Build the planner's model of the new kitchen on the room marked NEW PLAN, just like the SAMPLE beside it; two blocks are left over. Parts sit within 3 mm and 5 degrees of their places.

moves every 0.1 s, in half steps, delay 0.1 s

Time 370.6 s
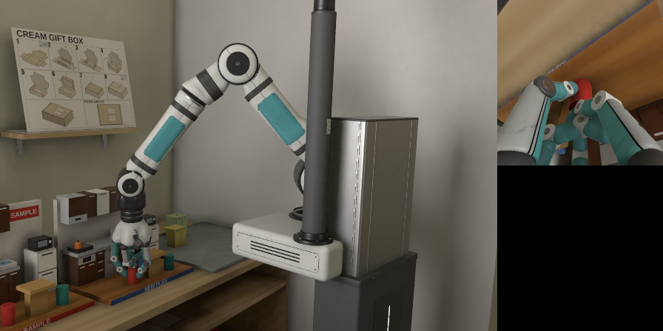C508 R425618585501599512417494555025t500481647i487504621m513518649r488517648l520507593e492479580

Rt500498500m501502500r499502500
Rt500489498m504506500r496506500
Rt500490498
Rt500490498m504506500r496506500
Rt500497500m502502499r498502499
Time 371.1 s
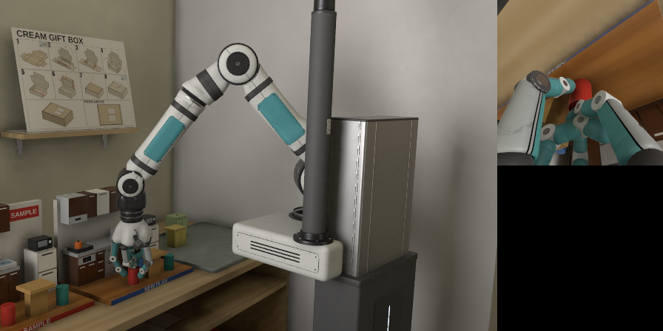C508 R425618585501599512417494555036t500474645i487504621m515521648r485521648l520507593e492479580

Rt500501502m500500499
Rt500503502
Rm500499499
Rm500500499r500500499
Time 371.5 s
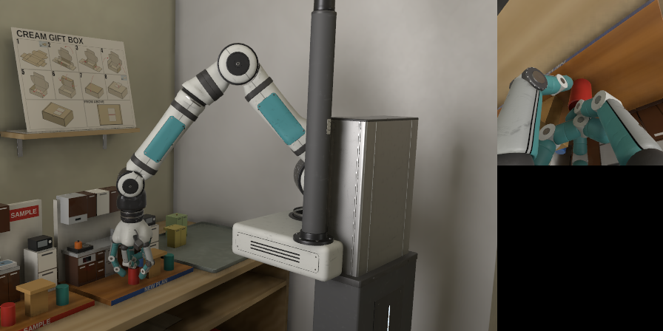C508 R425618585501599512417494555041t500472646i487504621m517523648r483523647l520507593e492479580

Rt500501500
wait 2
R503482499
R501464498
R504450498501494503500
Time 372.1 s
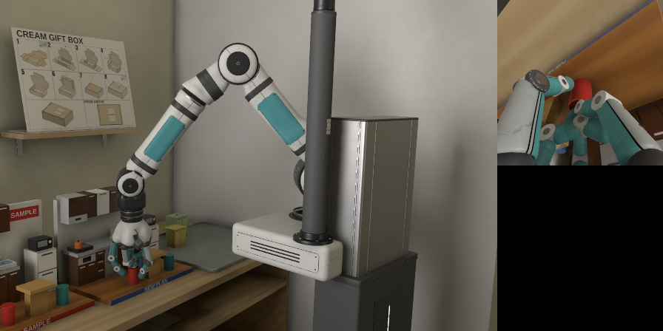C508 R425616585501599512417494555040t500473646i487504621m517523647r483523646l520507593e494477580

R507442497501486503500
R513430498501478506500
R517418499503470507500
R524402499505458508500
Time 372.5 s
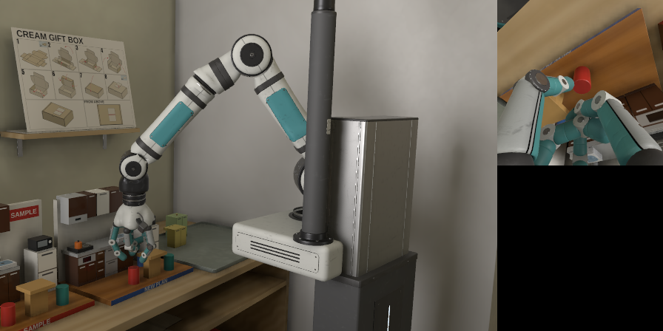C508 R427602585496599512411491544040t500473646i487504621m517523647r483523646l520507593e507470580

R529394499505450510500
R532398498508450510500
R531408500509454508500
R526422500507462507500
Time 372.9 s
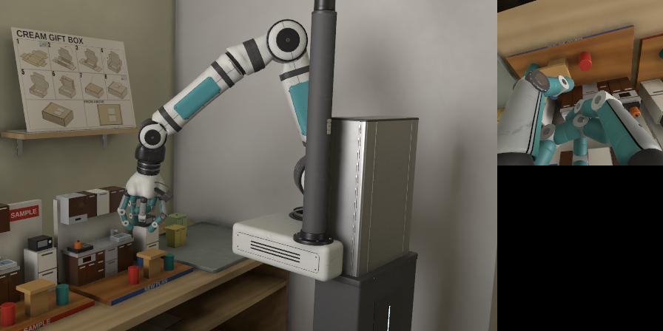C508 R432580584484598514402483509040t500473646i487504621m517523647r483523646l520507593e530462580

R526434500506470506500
R525446501507478504500
R525458501505484503500
R527474502503490502500
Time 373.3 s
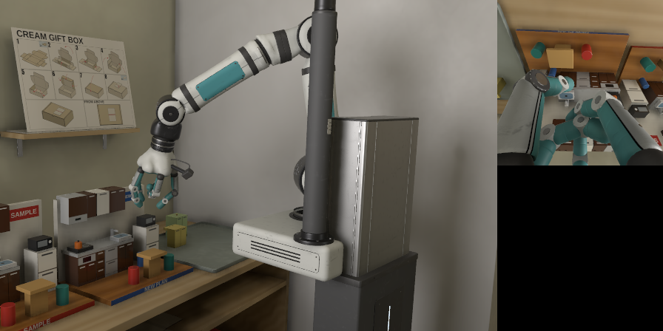C508 R437568584477596514403479489040t500473646i487504621m517523647r483523646l520507593e541460581

R526488504502494501500
R514496504500496500500
hold
R502498501
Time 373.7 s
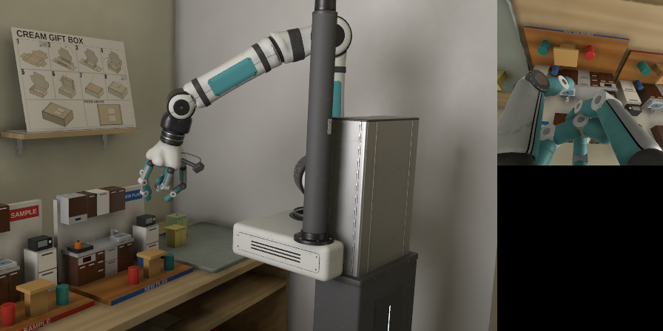C508 R441565585475596514404478483040t500473646i487504621m517523647r483523646l520507593e548460581

hold
Ri499501498l500499501
Rt500491503i509497510m505507503r495507503l494497514
Rt500470507i539488528m517523506r483523506l467489548
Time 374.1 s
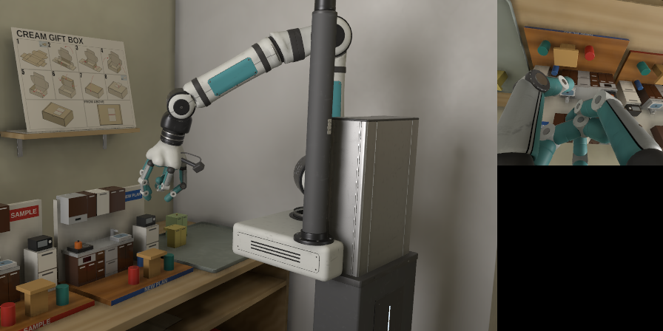C508 R441564585475596514404478483040t500473646i487504621m517523647r483523646l520507593e548460581

Rt500454504i576476530m526536503r472538503l427476558
Rt500451498i578475519m529539498r471539498l409471542
Rt500465494i567478500m522531494r478531494
Rt500480495i538487493m513518495l451484496
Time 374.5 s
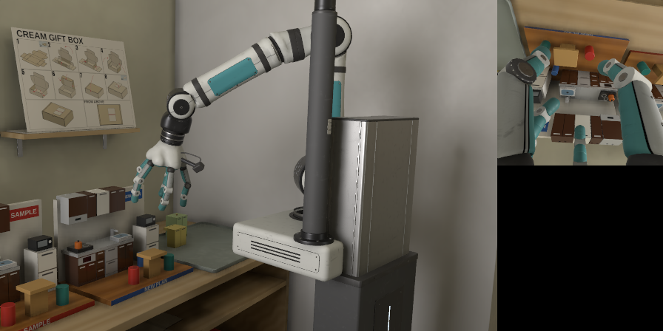C508 R441565585475596514404478483135t500424651i558481654m544560651r456561651l449483653e548460581

Rt500490497l476492494
Rr498503499
hold
hold
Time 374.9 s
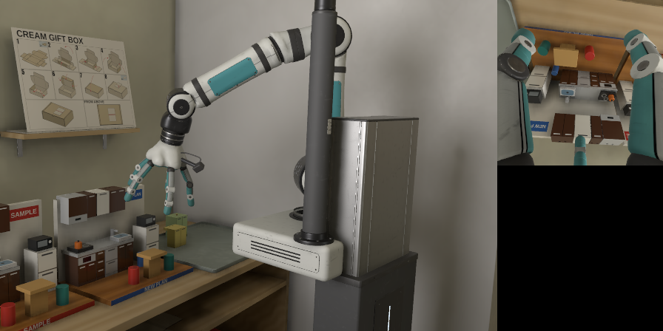C508 R441565585475596514404478483158t500409647i585472647m552572647r447573646l415473647e548460581

Rt500501500
hold
hold
hold
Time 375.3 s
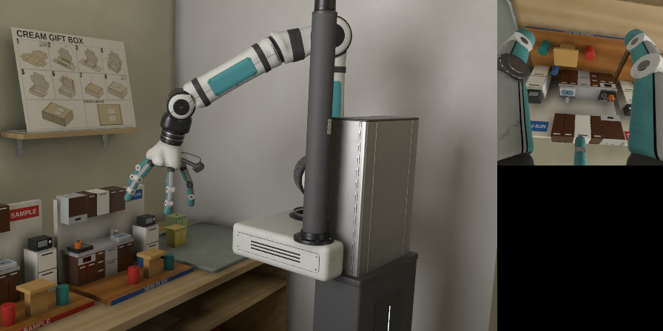C508 R441565585475596514404478483158t500410647i585472647m552572647r447573646l415472647e548460581

hold
hold
hold
hold
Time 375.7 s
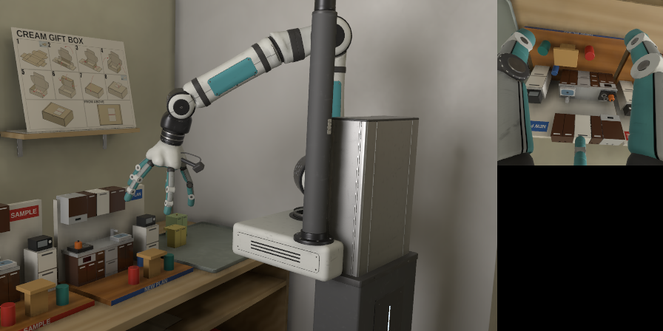C508 R441565585475596514404478483158t500410647i585472647m552572647r447573646l415472647e548460581

done
